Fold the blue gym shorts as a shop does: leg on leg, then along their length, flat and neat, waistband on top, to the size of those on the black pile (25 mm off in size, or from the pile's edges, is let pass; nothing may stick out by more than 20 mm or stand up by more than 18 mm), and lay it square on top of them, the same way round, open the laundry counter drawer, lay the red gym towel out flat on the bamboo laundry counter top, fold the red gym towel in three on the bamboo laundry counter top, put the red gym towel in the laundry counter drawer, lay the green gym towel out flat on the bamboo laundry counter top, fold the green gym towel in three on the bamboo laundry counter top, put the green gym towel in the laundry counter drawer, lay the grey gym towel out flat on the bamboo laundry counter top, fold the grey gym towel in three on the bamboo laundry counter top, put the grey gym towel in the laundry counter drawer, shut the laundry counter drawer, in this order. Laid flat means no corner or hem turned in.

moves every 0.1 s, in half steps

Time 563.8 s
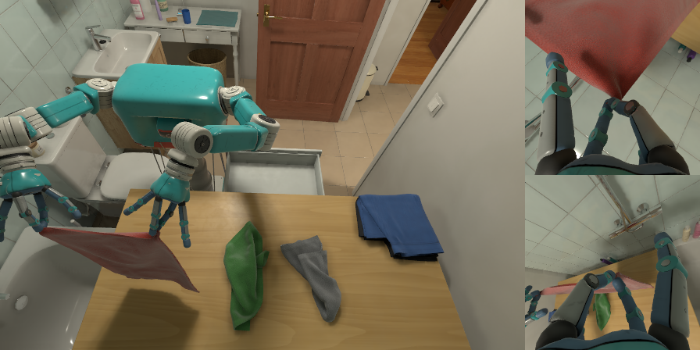C555 R382637309532558425477582553000t500496624i575500622m500509623r425500622e324646394 L444636308463557427526582551000t500501623i583500619m500494628r417500619e505644393

hold
hold
hold
hold
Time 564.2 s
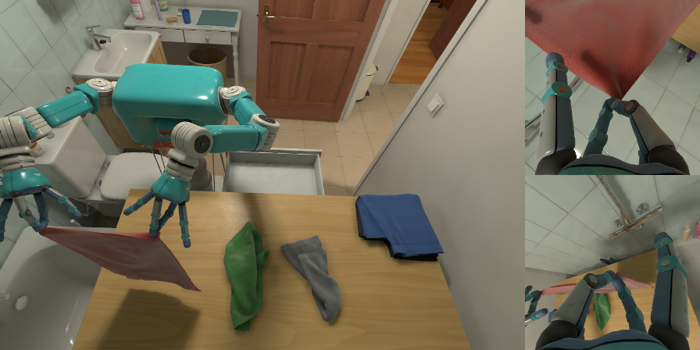C555 R382637309532558425477582553000t500496624i575500622m500509623r425500622e324646394 L444636308463557427526582551000t500501623i583500619m500494628r417500619e505644393

hold
hold
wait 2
R496498488496502498500 L500498486496498502500
R495498470492506496500 L501500468492494504500
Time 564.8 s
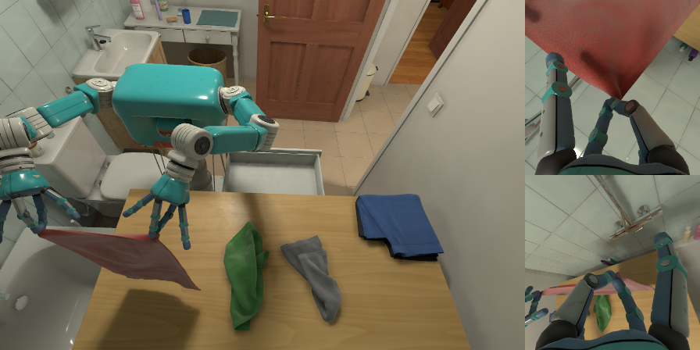C555 R382637307532556423478583552000t500496624i575500622m500509623r425500622e324646394 L445636306464555425524583550000t500501623i583500619m500494628r417500619e504644393

R493504462490508496500 L501504460490492504500
R495506464488508496500 L503506460488492504500
R495508466486508496500 L503510462488492506500
R495510466486508496500 L501514462488492506500
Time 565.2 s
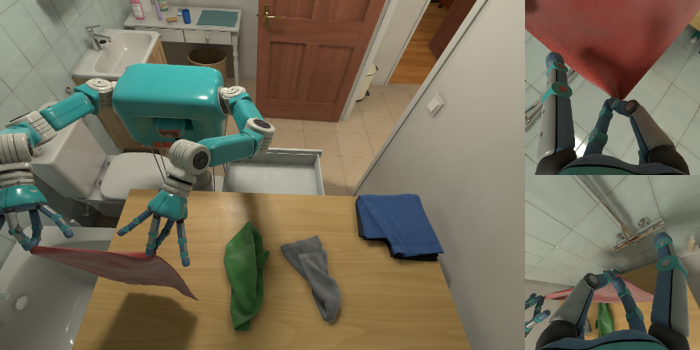C555 R381639298529548417484588545000t500496624i575500622m500509623r425500622e327649392 L444638296466548419518588544000t500501623i583500619m500494628r417500619e501647391

R495514466486508496500 L501518464486492506500
R497518466488508496500 L501520464488492506500
R497526468492506496500 L501528466492494502500
R497536472 L503536470
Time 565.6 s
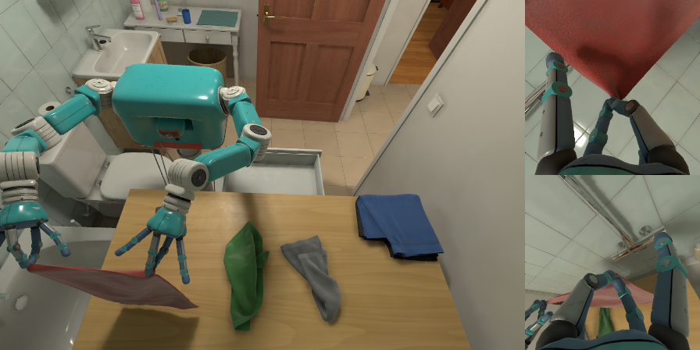C555 R380644290526541413489591539000t500496624i575500622m500509623r425500622e328653391 L444644288469541414514591538000t500501623i583500619m500494628r417500619e499651389

R498542488502500502500 L502542488502498498500
R498542508508500504500 L504542508508500498500
R499540528512500504500e474508503 L503542526512500496500
R499540538514500504500e468508505 L503542538514500494500
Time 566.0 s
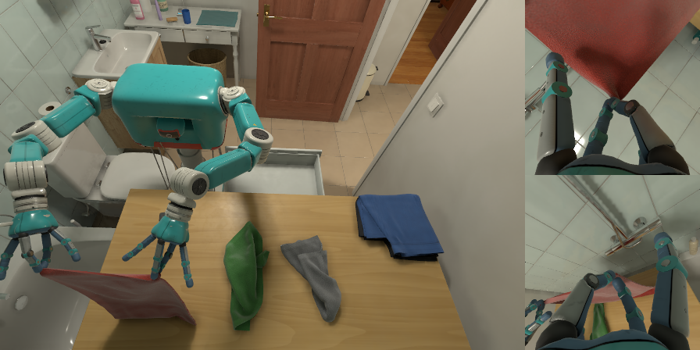C555 R380654292525547415486588545000t500496624i575500622m500509623r425500622e326657391 L444654290470547417516588544000t500501623i583500619m500494628r417500619e501655388

R499542542516498504500 L503542544514502494500e530518505
R499542544516498504500 L503542544514502494500
R501542546516498504500 L503542544516502494500
R499540548518498504500 L503540548516504494500
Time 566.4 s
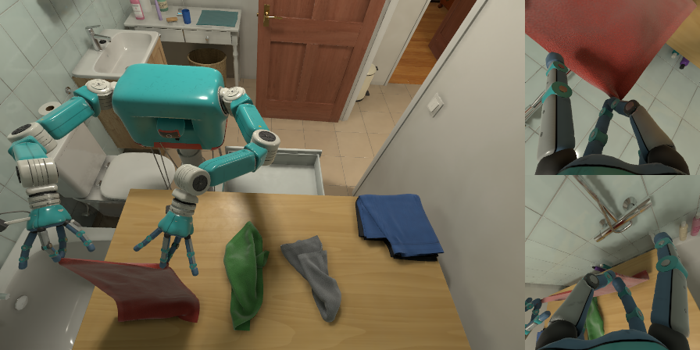C555 R381664301525557422483582554000t500496624i575500622m500509623r425500622e320660391 L444664299470557423520582553000t500501623i583500619m500494628r417500619e507658390

R499540550518496506500 L503542550516504492500
R501542550518496506500 L505542550518502492500
R501542550518496506500 L503542550518502492500
R499542550518498506500 L503544550518504492500
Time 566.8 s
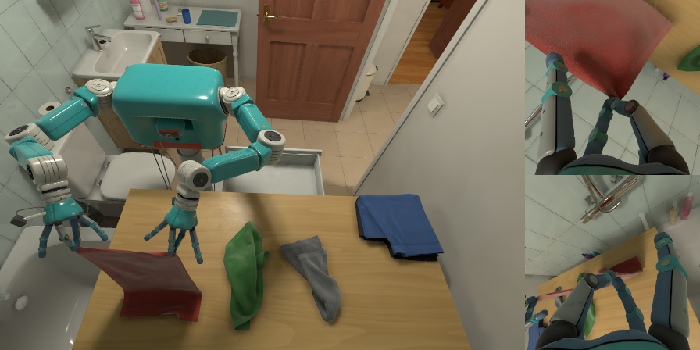C555 R381674311524567430478574564000t500496624i575500622m500509623r425500622e316663393 L445674309472567431525574562000t500501623i583500619m500494628r417500619e512660391

R501542552516498504500 L503544550516504494500
R501544552512496504500 L505544550512504494500
R499544550512494506500 L503546550512504494500
R501544550512496504500 L503544550512504494500
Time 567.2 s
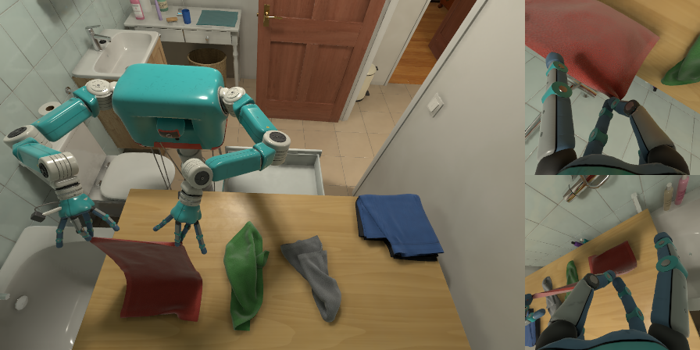C555 R381684322524574438473567570000t500496624i575500622m500509623r425500622e311667394 L445684320473574439530567568000t500501623i583500619m500494628r417500619e516663393

R501544550512496504500 L505546550510504494500
R501544550510496504500 L503544550510504494500
R501544552510496506500 L503544552510504494500
R499544550510496506500 L503544550510506494500
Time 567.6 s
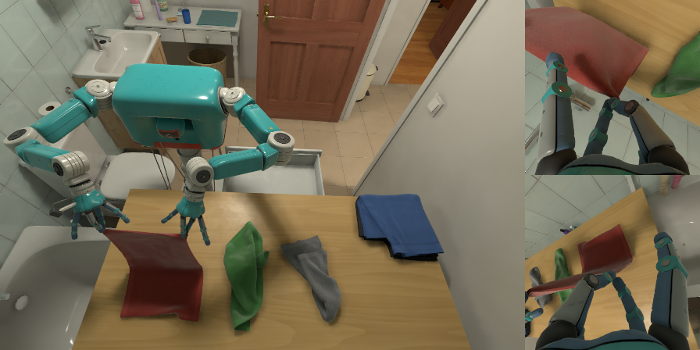C555 R381695332523580444469561573000t500496624i575500622m500509623r425500622e307671396 L445694330474579445535561571000t500501623i583500619m500494628r417500619e521666395

R499542550512494504500 L503546550510506494500
R501542550512494504500 L503544550512504494500
R501542550510496504500 L503544550512504494500
R501542548510496504500 L503542548510504496500
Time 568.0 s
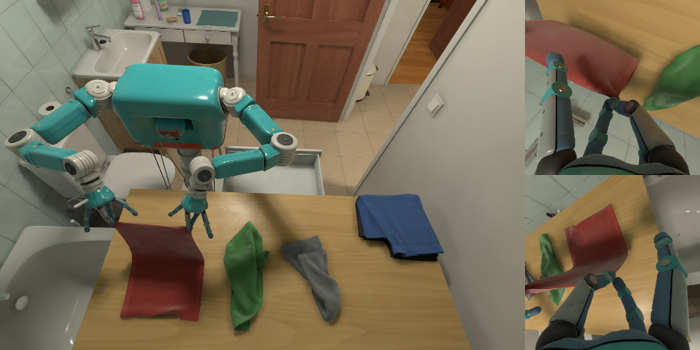C555 R382705343523584451465554577000t500496624i575500622m500509623r425500622e304675397 L446705340475584452539554574000t500501623i583500619m500494628r417500619e524669397

R501542546510496504500 L503542548510504496500
R501542548510496504500 L503544548510504494500
R501540546510496504500 L503542546508504494500
R501540546510494504500 L503540546508506494500
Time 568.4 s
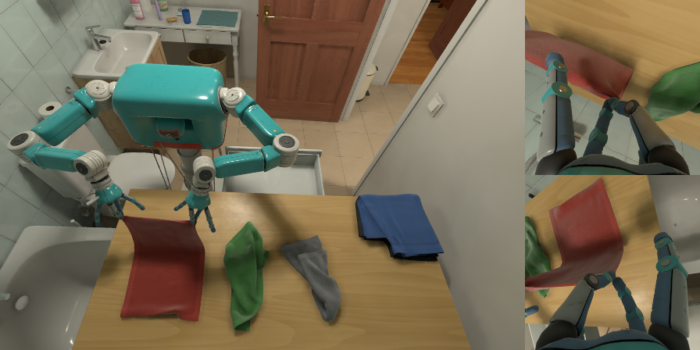C555 R382714353522588458461547579000t500496624i575500622m500509623r425500622e302679398 L446714350476588458543548576000t500501623i583500619m500494628r417500619e526672399

R501538546508494506500 L503538546510506494500
R499536544508494506500 L503540546508506494500
R499538542508494504500 L503538544508506494500
R501536542508494504500 L503536542508506494500
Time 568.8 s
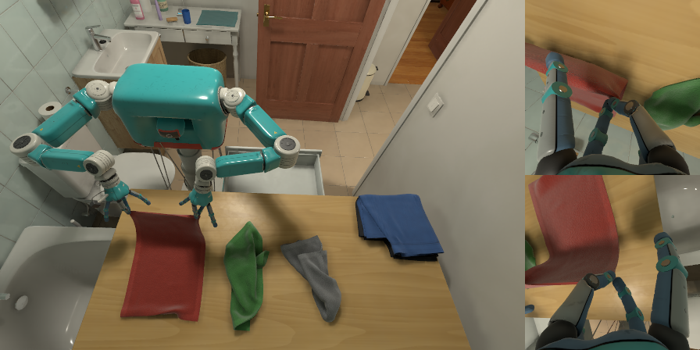C555 R382723362520591464456541580000t500496624i575500622m500509623r425500622e301682399 L446723359478591465549541577000t500501623i583500619m500494628r417500619e528675400

R501534542508494504500 L501536542508506494500
R501534540508494504500 L503536542506506494500
R501532538508494504500 L503534540506504494500
R501532538508496504500 L503532538506504496500
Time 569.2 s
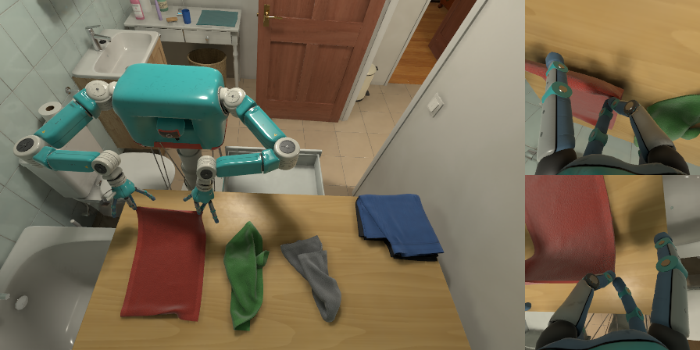C555 R382731370519593470451536580000t500496624i575500622m500509624r425500622e301686400 L447731368480593470553536577000t500501623i583500619m500494628r417500619e528679400

R499530536506496504500 L501530536508506496500
R499528534506494504500 L503528534508506494500
R501526534506494504500 L501528534506504494500
R501526532506496504500 L501528534504504496500
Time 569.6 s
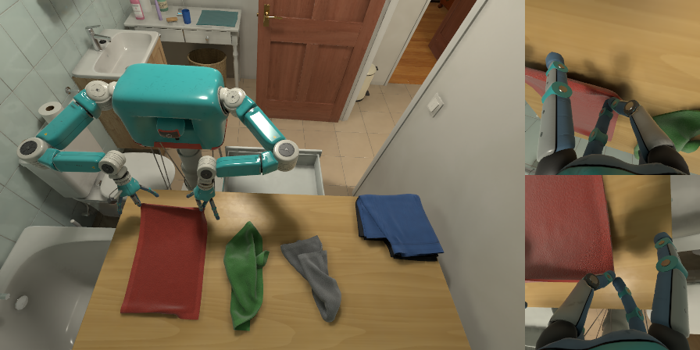C555 R382738377517595475448531580000t500496624i575500622m500510624r425500622e301690401 L447738375482595475557531576000t500501623i583500619m500494628r417500619e528682401

R501524530506496504500 L503524530504504496500
R499520526504496504500 L503520528506504496500
R500512516 L502512518
hold
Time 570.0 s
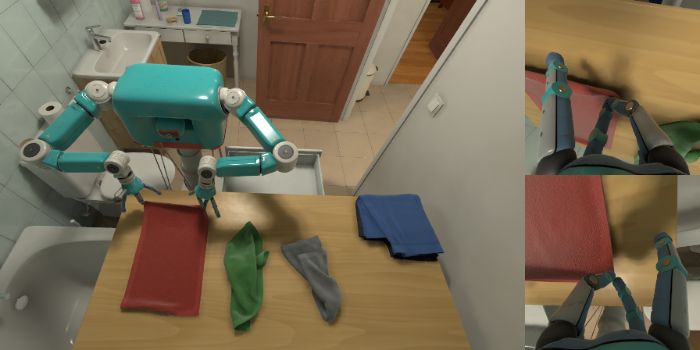C555 R383742382516596477446528579000t500496624i575500622m500510624r425500622e301692401 L447742379482596478559528576000t500501623i583500619m500494628r417500619e528685401

hold
R498496502
hold
E500502
E500519
E500545
E500570
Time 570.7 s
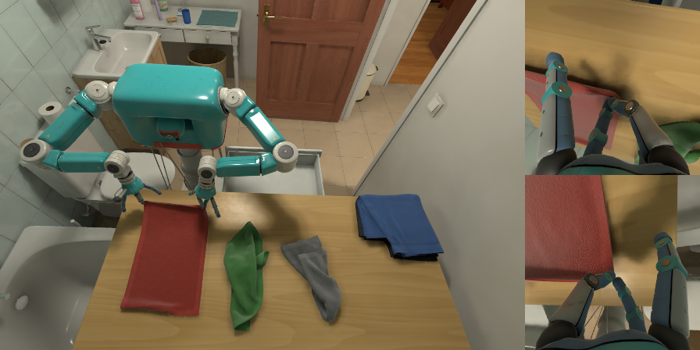C555 R383742382516596477446528579000t500496624i575500622m500510624r425500622e301692401 L447742379482596478559528576000t500500623i583500619m500494628r417500619e528685401

E500578
E500562
hold
hold
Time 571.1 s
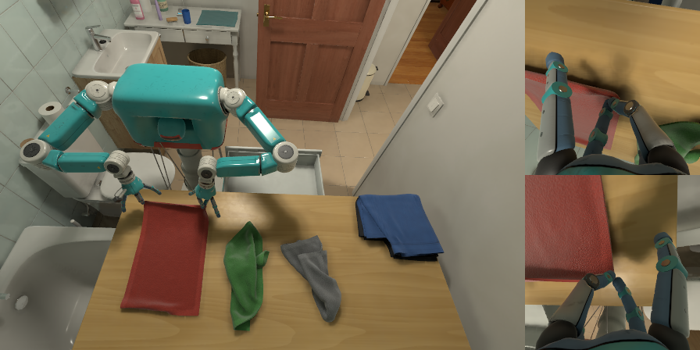C555 R383742382516596477446528579000t500496624i575500622m500510624r425500622e301692401 L447742379482596478559528576000t500500623i583500619m500494628r417500619e528685401

hold
hold
hold
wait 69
R500504508502498502500 L502504510500502498500
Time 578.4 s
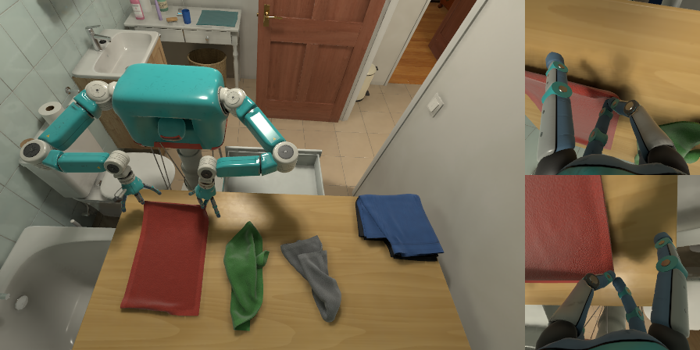C555 R383742382516596477446528579000t500496624i575500622m500510624r425500622e301692401 L447742379482596478559528576000t500500623i583500619m500494628r417500619e528685401

R502512516504496502500 L504512520502504496500
R502516522504494504500 L503516526504504496500
R501518526504494504500 L501518528504504496500
R501520530506494504500 L501520532504506494500
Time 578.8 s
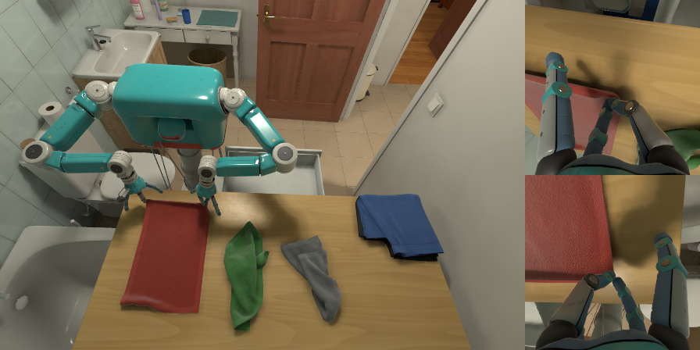C555 R383746386515597480442524578000t500496624i575500622m500510624r425500622e302694401 L447746384484597481561525575000t500500623i583500619m500494628r417500619e528687401

R501520532506494504500 L501520534506506494500
R501520532506494504500 L501520536506506494500
R501518532504494504500 L503520536504506494500
R501516534504494504500 L501518534504506496500
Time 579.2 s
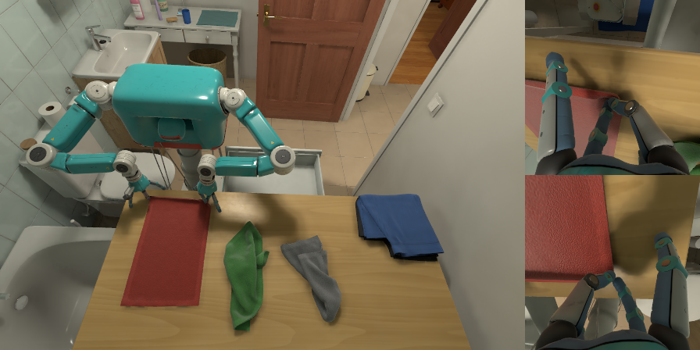C555 R383751393513598485439520576000t500496624i575500622m500510624r425500622e303697402 L447751391487598485565520573000t500500623i583500619m500494628r417500619e526690401

R501514534504494504500 L501516532504506498500
R501512528502494502500 L503512530502506498500
R499510524502494502500 L503510526502504498500
R500504516 L502504516
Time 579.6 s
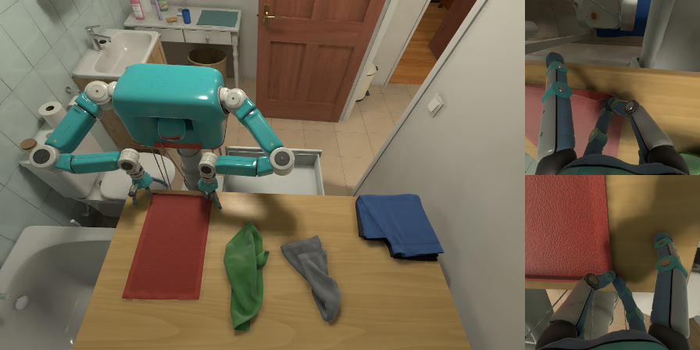C555 R383754399511599487435517574000t500496624i575500622m500510624r425500622e304700402 L447754397487598487568518571000t500500623i583500619m500494628r417500619e526693401

L502500508500502498500
Rm500467474
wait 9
R498498502t500522483m500468475 Lt500480484m500541468r497500498
Rt500513489i506500497m500477483r495500497 Lt500489490i504500497m500530479r496500498
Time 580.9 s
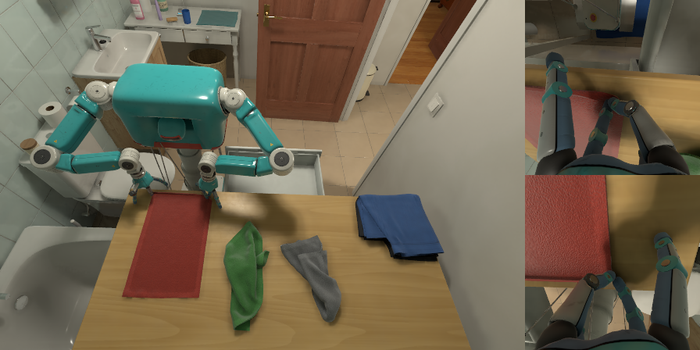C555 R383754399511599487435517574000t500496623i575500622m500510624r425500622e305700402 L447754398488598487569518570000t500500622i583500619m500494628r417500619e526693401

R498496504t500496497i514500492m500496495r488500494 L502498504t500507498i507500495m500506492r491500493
R498496504t500484500i515500491m500510499r484500491 L504498504t500520501i512500491m500486496r493500495
Rt500483500m500514500r486500491 Lt500521502m500482496r489500491
Rt500485501i510500492m500515502 Lt500520502m500480496
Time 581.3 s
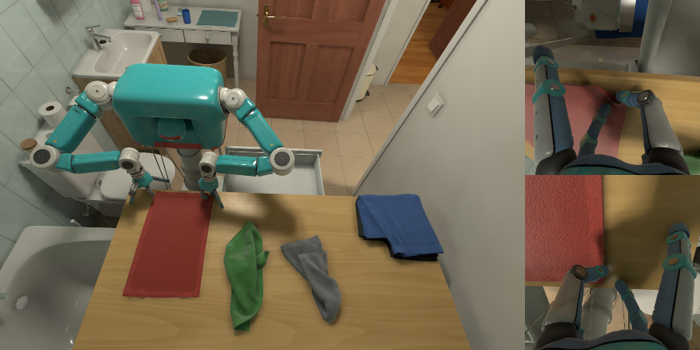C555 R383754400511599488435517574022t500481623i590500614m500517622r409500613e304700402 L448754398488599487569517570021t500519623i593500612m500484623r407500611e526693402

Rt500494500i507500494m500508501r496500496 Lt500508501m500489499r496500496
Rr497500497 Lt500501500i503500497m500496500r497500497
Rt500501500r497500497 Li502500498m500500501
Lt500498500m500501501
Rr497500497 Li502500498
hold
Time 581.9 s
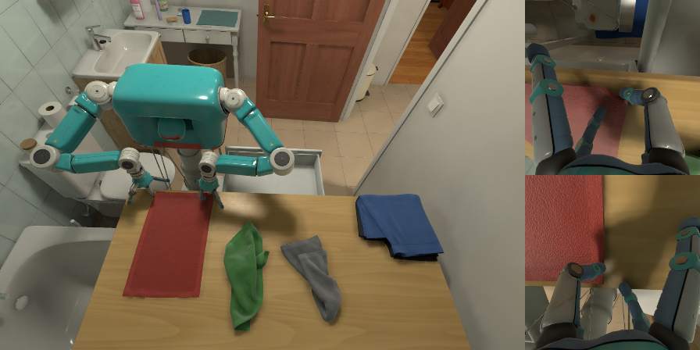C555 R383754400511599488435517574031t500478623i596500609m500522623r409500613e304700402 L448754398488599487569517570031t500522623i594500610m500478623r407500611e526693402

hold
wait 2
R498486502 L500484502502502498500
R498472504502498502500 L500470504504504498500i503500497
R496464504502496502500 L502462504504504496500
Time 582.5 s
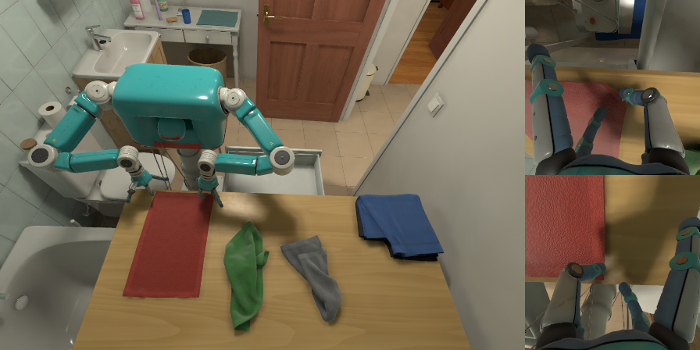C555 R383750400510599489434516573031t500478623i596500609m500522623r409500613e304698401 L448750398489599490571515569031t500522623i594500610m500478623r407500611e526691401

R498462506504496502500 L504460506
R498462506504498504500 L502462504502502496500i502500498
R498468504502498502500 L500468504504504496500
R498480502 L500480502
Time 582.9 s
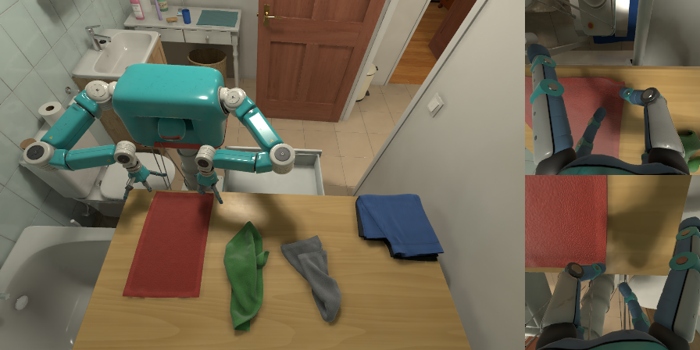C555 R382743401509599490432513572031t500478623i596500609m500522623r409500613e305693399 L448743399492599492573511568031t500522623i594500610m500478623r407500611e525685399

hold
hold
hold
L500498502
L500498502500496500500
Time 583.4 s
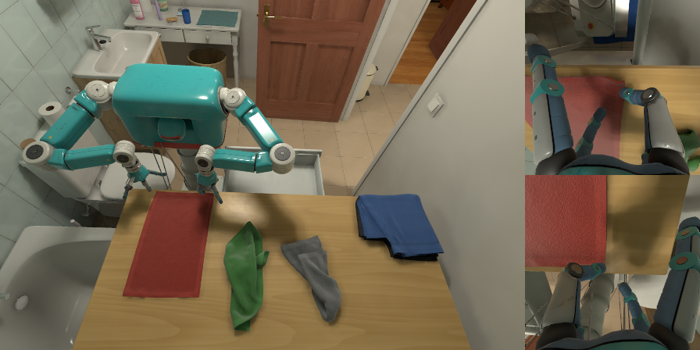C555 R382743401509599491432513572031t500478623i596500609m500522623r409500613e304692399 L448743399492599492572511568031t500522623i594500611m500478623r407500611e525685399

L500498502502474502500
L500498502504452504500
L500498502504436506500
L500496502506428506500
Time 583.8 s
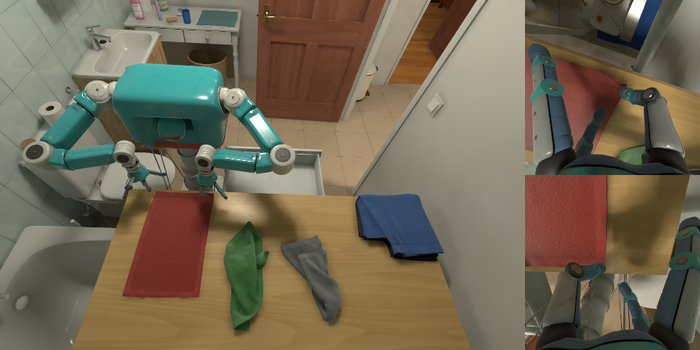C555 R382743401509599491432513572031t500478623i596500609m500522623r409500613e304692399 L448743399492599492541511591031t500522623i594500611m500478623r407500611e526687399

L500498502506422506500
L500498500506416506500
L500498502508410508500
L500496502508408508500
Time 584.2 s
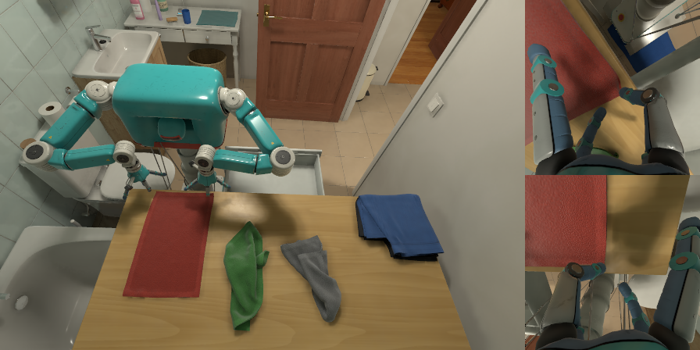C555 R382743401509599491432513572031t500478623i596500609m500522623r409500613e304692399 L448743399491599492477506597031t500522623i594500611m500478623r407500611e526691401

L500498502508406508500
L500498500508402508500
L500498500508402508500
L500498502508402508500
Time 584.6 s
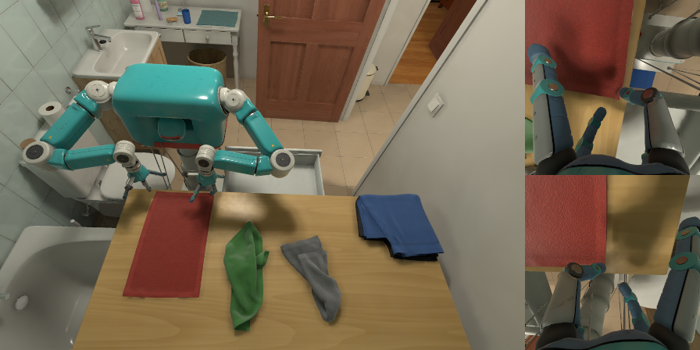C555 R382743401509599491432513572031t500478623i596500609m500522623r409500613e304692399 L448743399491599492418497557031t500522623i594500611m500478623r407500611e525696402

L500498502508404506500
L500498502508406506500
L500498502508408508500
L500496502506412508500
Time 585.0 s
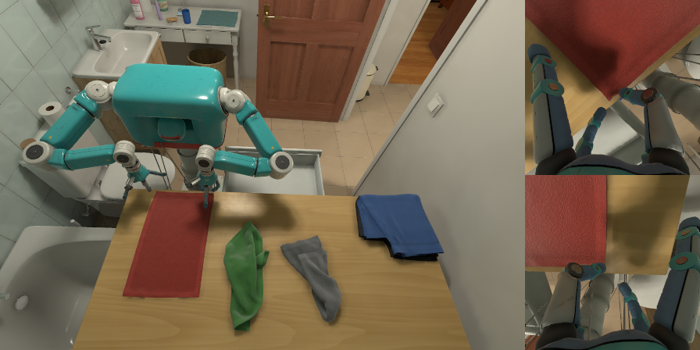C555 R382743401509599491432513572031t500478623i596500609m500522623r409500613e304692399 L448743399491599492401490490031t500522623i594500611m500478623r407500611e525702404

L500496502506418506500
R500498502 L500498502506426506500
L500498500506432504500e500496498
L500498502504442504500
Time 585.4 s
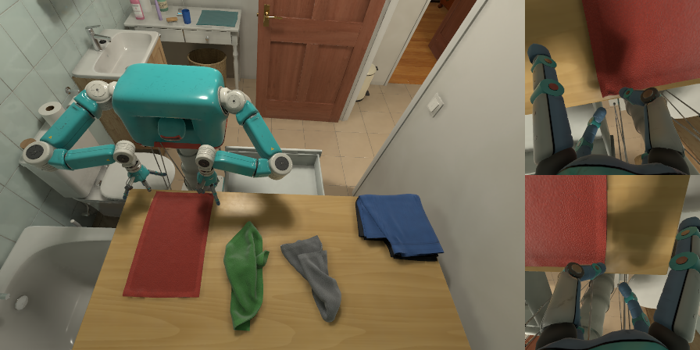C555 R382743401509599490432513572031t500478623i596500609m500522623r409500613e304692399 L448743399492599492421488440031t500522623i594500611m500478623r407500611e524705405

L500498502502466502500
hold
hold
R508506502502496502500 L504506502500504500500
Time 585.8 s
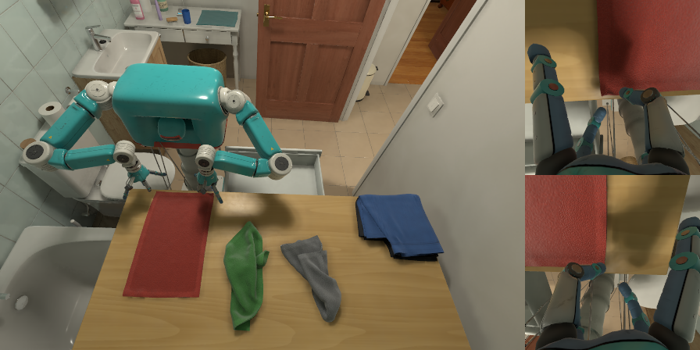C555 R382743401509599491432513572031t500478623i596500609m500522623r409500613e304692400 L448743399492599492427488432031t500522623i594500611m500478623r407500611e524705405

R518514502502490504500 L508514504502506500500
R524518503502488504500 L512520506502508498500
R524522503504488504500 L512522508502508498500
R520520502504490502500 L508522508502508498500
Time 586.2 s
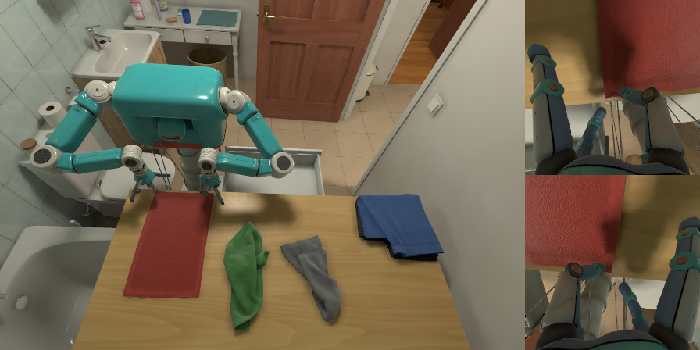C555 R387748401507600494425509566031t500478623i596500609m500522623r409500613e310695397 L451748400492600494424490436031t500522623i594500611m500478623r407500611e526706407

R518516504502490502500 L508518506502506498500
R512510504 L506508504500504498500
hold
L500498502
hold
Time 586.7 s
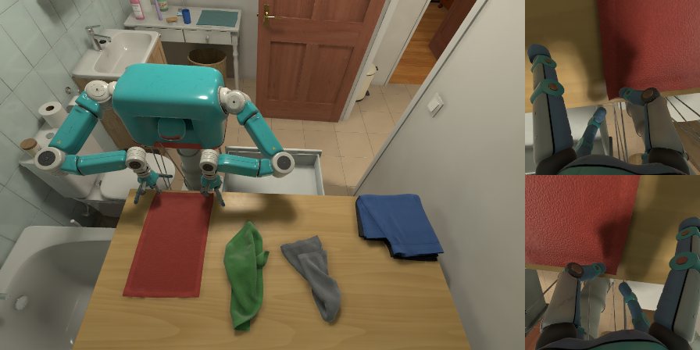C555 R389750402506600495423508563031t500478623i596500609m500522623r409500613e313696397 L452750401493600495422491438031t500522623i594500611m500478623r407500611e527707408

hold
R500502502500494500500 L500502502500504500500
R498508504500488500500 L500508502500510500500
R498512504500486500500 L500512502500512500500
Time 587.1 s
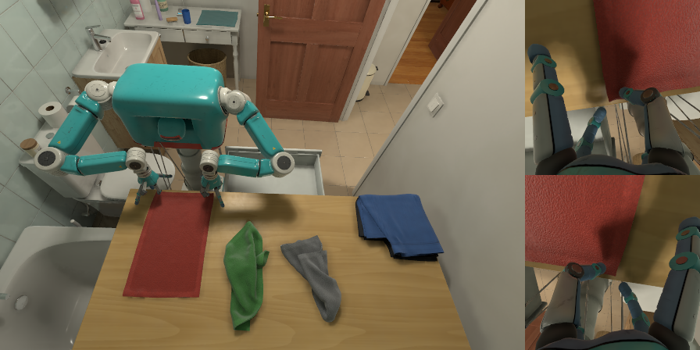C555 R389752402506600495420508559031t500478623i596500609m500522623r409500613e313697397 L452752401493600495419491442031t500522623i594500611m500478623r407500611e527708409

R498512506500486500500 L500514502500514500500
R498510506500486498500 L500512500500514500500
R498510506500488498500 L500510500500510500500
hold
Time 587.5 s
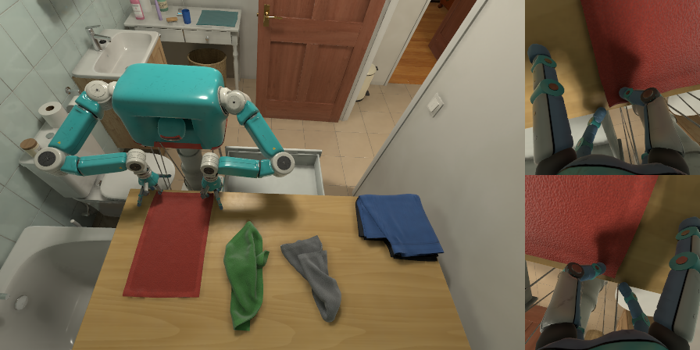C555 R388755403508600496415509551031t500478623i596500609m500522623r409500613e312697397 L452755401493600496414492449031t500522623i594500611m500478623r407500611e528708409

L500500502500502502500
hold
hold
hold
R500500500 L500500502
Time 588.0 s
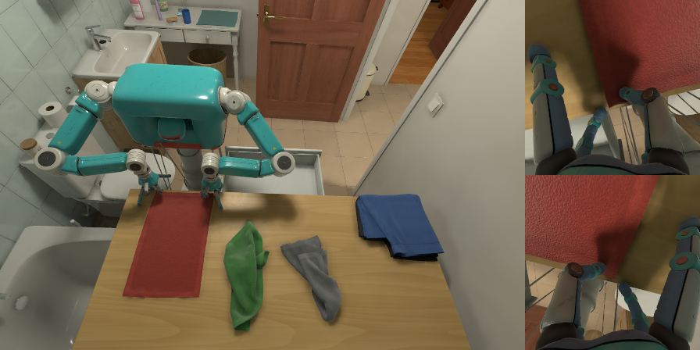C555 R388755403508600496415509551031t500478623i596500609m500522623r409500613e312698398 L452755401492600496414491450031t500522623i594500611m500478623r407500611e528708410

R502502500 L500502502
R502502502 L500502502
R500502502 L498502500
R500502502 L498502500
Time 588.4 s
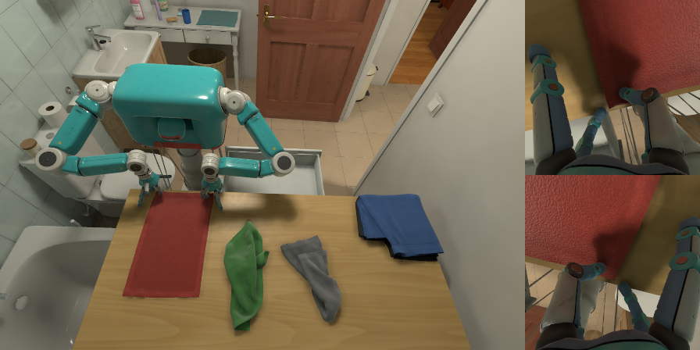C555 R389756403508600496415509551030t500478623i596500609m500522623r409500613e312698398 L451756401492600496414491450030t500522623i594500611m500478623r407500611e528709410

R500504500
R500504500500498500500m500500501
hold
R500502500 Lm500500501
hold
R500502500t500500501 L500502500500500500500
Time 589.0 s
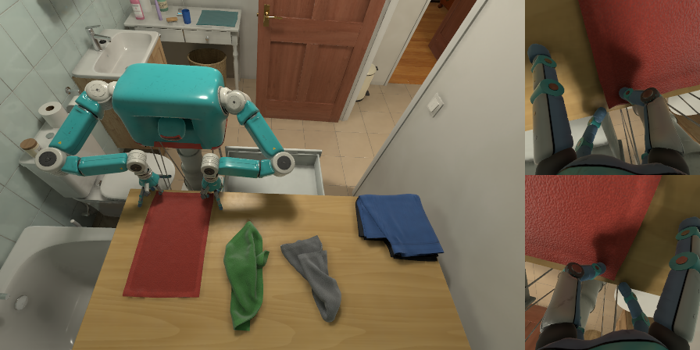C555 R389756403508600496414509551030t500478623i596500609m500521623r409500613e312698398 L452756401492600496414491450030t500522623i594500611m500478623r407500611e528709410

hold
Lm500500501
hold
Rm500500502
hold
Rt500505500m500497501r495500495 Lt500495500m500504501r497500497
Rt500506499m500495500 Lm500505500
R500502500t500507500m500494500 L500502500t500494500
Rt500506500m500494500 Lt500494500m500505500
